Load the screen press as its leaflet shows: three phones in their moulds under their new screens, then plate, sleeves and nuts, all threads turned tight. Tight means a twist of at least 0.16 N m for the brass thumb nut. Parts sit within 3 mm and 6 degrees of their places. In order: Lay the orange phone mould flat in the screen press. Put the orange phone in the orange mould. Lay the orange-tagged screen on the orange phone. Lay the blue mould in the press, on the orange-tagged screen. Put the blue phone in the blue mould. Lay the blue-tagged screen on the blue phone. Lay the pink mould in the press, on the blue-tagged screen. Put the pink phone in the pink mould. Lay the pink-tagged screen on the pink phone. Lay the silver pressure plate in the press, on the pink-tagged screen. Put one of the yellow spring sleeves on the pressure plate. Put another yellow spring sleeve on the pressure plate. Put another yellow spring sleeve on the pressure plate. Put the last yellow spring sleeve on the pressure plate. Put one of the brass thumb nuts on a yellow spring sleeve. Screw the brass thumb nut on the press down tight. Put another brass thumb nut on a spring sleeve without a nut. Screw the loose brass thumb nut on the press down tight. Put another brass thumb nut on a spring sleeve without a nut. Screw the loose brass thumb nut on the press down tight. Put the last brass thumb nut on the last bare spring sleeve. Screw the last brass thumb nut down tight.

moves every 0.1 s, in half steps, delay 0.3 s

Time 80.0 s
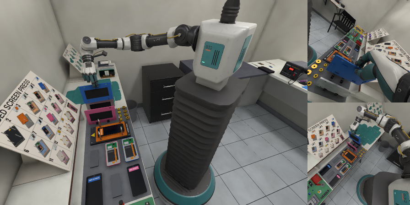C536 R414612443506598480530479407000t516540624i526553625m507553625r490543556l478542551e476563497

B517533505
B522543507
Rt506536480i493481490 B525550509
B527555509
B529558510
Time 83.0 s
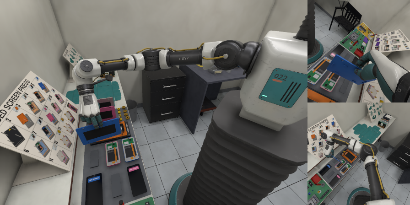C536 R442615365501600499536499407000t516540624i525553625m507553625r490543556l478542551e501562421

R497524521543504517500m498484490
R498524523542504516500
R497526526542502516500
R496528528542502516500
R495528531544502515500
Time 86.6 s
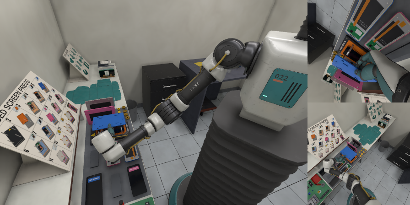C536 R442649393473505596504600496000t515539624i524552625m505552624r490543556l478542551e520607378

hold
hold
hold
R503504501502500504500m497486492
R503512501503500505500
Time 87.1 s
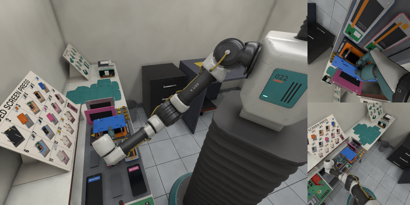C536 R442653393473504596504600497000t515539624i524552625m508552625r490543556l478542551e520607375

R502520499500500504500
R502522499494502501500
R503520501482502495500i495482491m500485492
R503514501472500491500
R503508503465500490500
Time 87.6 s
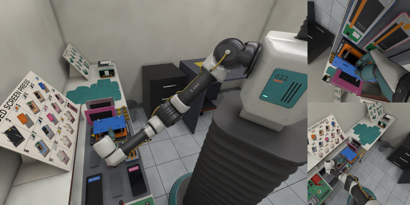C536 R442656393473503596502600497000t514539624i524552625m505552625r490543556l478542551e520607374

R503504503462500489500
R502504504461500487500t506537480m500484491
R501504502463500486500
R502504504463500486500
R502504504464500488500
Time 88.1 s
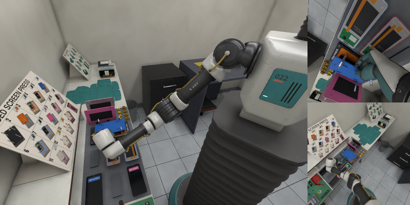C536 R442661393474527593508596474000t514540624i524552625m505553625r490543556l478542551e520607382

R503502503469500490500i494480489
R503502501477500493500
R503500501487500495500
Rt505534481i495478489m497482489
hold
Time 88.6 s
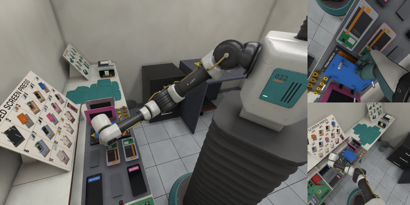C536 R442664393478556580517583447000t515541624i525554626m507554626r490543556l478542551e517603395

hold
R504496498t502518493i498488495m498490495
R503492497t500499500i500499500m499500500
R505488491t500498500i500502500m500502500
R507486486t500496500i500504500m501504500
R508482483t500491500i500510500m500512499r500499502l500499501
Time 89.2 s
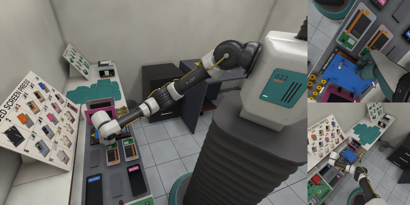C536 R442664393479560577519580443000t515541624i523555626m507554626r490543556l478542551e516602398

R508474483t500477500i500521499m500522498r500497503l501498505
R508458483t500468500i499524499m499530498r500498506l500499504
R509446482498502501500t500470500i500528499m499525500l501498504
R516440473493512503500m499518500r500500503l500499504
R526446461485522507500r500500502l501499504
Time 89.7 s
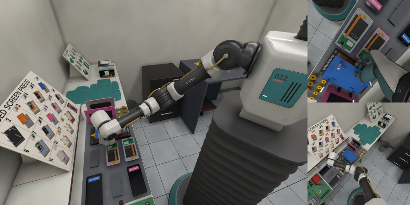C536 R443661390479561577519579442022t515529624i524566626m507567626r490541558l478541552e516602398

R537462446476534511500r500500502
R549480435471542513500m500501500r500500502
R553490429466548516500r500500502l500500501
R555492428465550514500r500500502
R555492428465550514500
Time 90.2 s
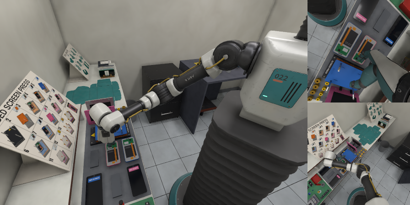C536 R448650381486567573508574433080t515499624i524594625m506594625r490540563l479539559e515598406

R555492428465550514500
R555492428464550517500
R556494430464550517500
R558494429464550517500
R558494429465550514500
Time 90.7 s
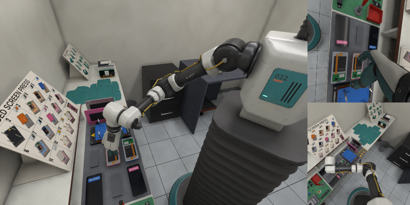C536 R462649363502585553468551420080t515499624i524594625m506595625r490540566l479539560e520597416

R556494430465548514500
R556496430466548516500
R554496435469544514500
R549496440473540513500
R536496455478530510500
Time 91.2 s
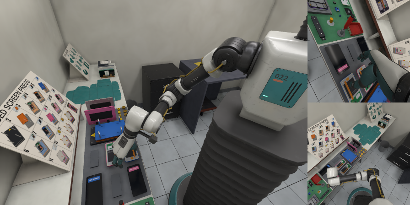C536 R475648345506597522430520431080t515499624i524594625m506595625r490540566l479539560e534607416

R525498469485520507500
R513500485494510505500
hold
hold
hold
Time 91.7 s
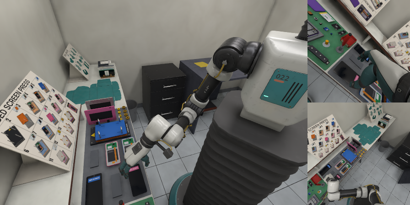C536 R486648331499600500412499453080t515499624i524594625m506595625r490540566l479539560e558621401

hold
hold
hold
R500498496
hold
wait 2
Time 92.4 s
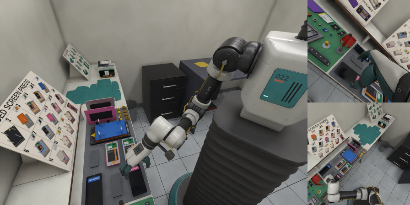C536 R486648331498600499411498455080t515499624i524594625m506595625r490540566l479539560e560621400

hold
B498495496
B495487489
B491478482
B488471476
B485466472
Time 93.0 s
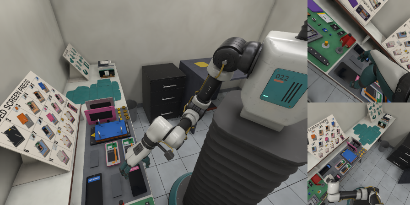C536 R485648332498600500411498455080t515499624i524594625m506595625r490540566l479539560e559621400

B485464470
B485465471
B487470475
B490476480
B494485487
